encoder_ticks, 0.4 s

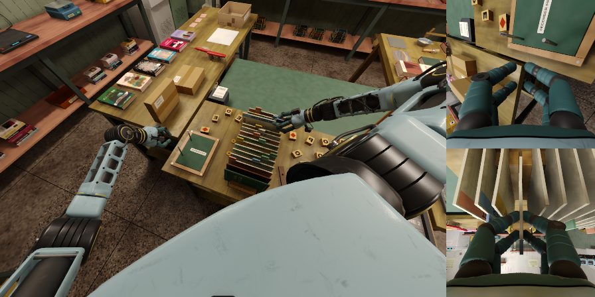R joints 2 100 -58 89 11 36 -36, 379 -493 171, 55 44 -71, -62 78 0, 0, tips 19 -6 129, 19 8 130, -19 7 130, -19 -7 130. L joints 41 10 -43 62 -125 59 160, 596 1 149, 27 -54 -80, -63 53 -57, 11, tips 19 13 131, 19 -14 131, -19 -14 131, -19 14 131. Torso joints 915. Base. Head -30 60. Camera 111 -37 738, 43 -25 -87, -50 -87 0
2066,3191,1394,3065,2174,2452,1642,0,19,-6,129,19,8,130,-19,7,130,-19,-7,130,2514,2162,1558,2752,628,2716,3870,11,19,13,131,19,-14,131,-19,-14,131,-19,14,131,915,0,0,2048,1706,2730

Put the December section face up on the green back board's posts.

2084,3397,1498,3230,2166,2445,1822,0,19,20,111,19,-32,96,-19,-31,97,-19,32,97,2514,2162,1558,2753,628,2717,3870,11,19,14,131,19,-14,131,-19,-14,131,-19,14,131,915,0,0,2048,1707,2730
